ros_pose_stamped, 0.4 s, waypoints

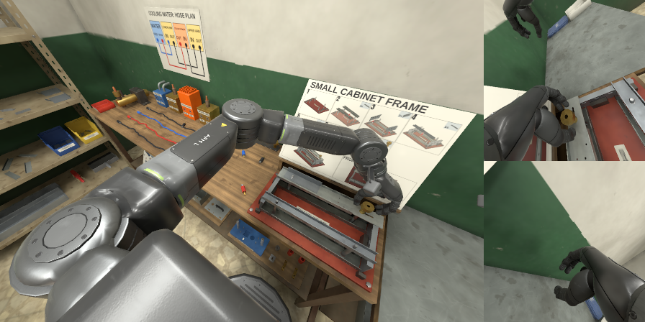R 501 -411 237, 34 -42 -84, 75 -42 51, 33, tips 15 23 124, 24 70 125, 7 71 125, -10 40 66, -22 39 60. L 482 -138 123, 1 1 -100, -20 98 0, 44, tips 15 -17 124, 24 -76 125, 6 -77 125, -10 -40 66, -21 -40 59. Base. Head 34 46. Camera 66 43 579, 57 40 -72, 56 -83 -1
right_pose: {position: {x: 0.5014, y: -0.4111, z: 0.2367}, orientation: {x: 0.841, y: 0.464, z: 0.049, w: 0.274}}
right_gripper: {position: 0.0327}
right_thumb: {thumb_x: 0.0149, thumb_y: 0.0229, thumb_z: 0.1241}
right_index: {index_x: 0.0235, index_y: 0.0701, index_z: 0.1249}
right_middle: {middle_x: 0.0065, middle_y: 0.0709, middle_z: 0.1251}
right_ring: {ring_x: -0.0101, ring_y: 0.0401, ring_z: 0.0658}
right_little: {little_x: -0.0217, little_y: 0.0389, little_z: 0.0596}
left_pose: {position: {x: 0.4816, y: -0.1377, z: 0.1233}, orientation: {x: -0.102, y: 0.995, z: 0.003, w: 0.004}}
left_gripper: {position: 0.0441}
left_thumb: {thumb_x: 0.0150, thumb_y: -0.0171, thumb_z: 0.1243}
left_index: {index_x: 0.0241, index_y: -0.0760, index_z: 0.1253}
left_middle: {middle_x: 0.0060, middle_y: -0.0766, middle_z: 0.1255}
left_ring: {ring_x: -0.0099, ring_y: -0.0401, ring_z: 0.0662}
left_little: {little_x: -0.0211, little_y: -0.0395, little_z: 0.0594}
base: {forward: 0.0000, left: 0.0000, turn_left: 0.000}
head: {pan: 0.600, tilt: 0.798}

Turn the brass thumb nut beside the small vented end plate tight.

right_pose: {position: {x: 0.5012, y: -0.4106, z: 0.2369}, orientation: {x: 0.841, y: 0.464, z: 0.048, w: 0.274}}
right_gripper: {position: 0.0326}
right_thumb: {thumb_x: 0.0151, thumb_y: 0.0232, thumb_z: 0.1241}
right_middle: {middle_x: 0.0065, middle_y: 0.0704, middle_z: 0.1253}
right_ring: {ring_x: -0.0102, ring_y: 0.0406, ring_z: 0.0653}
right_little: {little_x: -0.0215, little_y: 0.0389, little_z: 0.0597}
left_pose: {position: {x: 0.4809, y: -0.1378, z: 0.1233}, orientation: {x: -0.387, y: 0.922, z: 0.002, w: 0.000}}
left_gripper: {position: 0.0444}
left_thumb: {thumb_x: 0.0152, thumb_y: -0.0172, thumb_z: 0.1244}
left_middle: {middle_x: 0.0060, middle_y: -0.0763, middle_z: 0.1254}
left_ring: {ring_x: -0.0099, ring_y: -0.0400, ring_z: 0.0660}
left_little: {little_x: -0.0208, little_y: -0.0395, little_z: 0.0595}
base: {forward: 0.0002, left: 0.0001, turn_left: 0.000}
